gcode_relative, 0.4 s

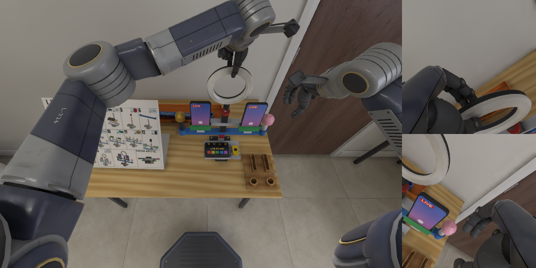R 477 -273 408, 0 0 -100, 100 -1 0, 40, tips 15 19 124, 24 75 125, 6 74 125, -10 40 66, -22 39 59. L 598 -104 449, 1 4 -100, -100 -1 -1, 16, tips 16 -30 125, 24 -61 126, 6 -62 125, -10 -43 56, -22 -42 51. Base. Head 0 55. Camera 107 -2 803, 57 0 -82, 0 -100 0

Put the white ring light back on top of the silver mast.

T1 G91 G1 X0.0 Y0.0 Z0.0 A0.0 B0.0 C0.0 S40.3
T2 G91 G1 X-0.2 Y0.6 Z-9.0 A0.0 B0.0 C0.0 S1.2
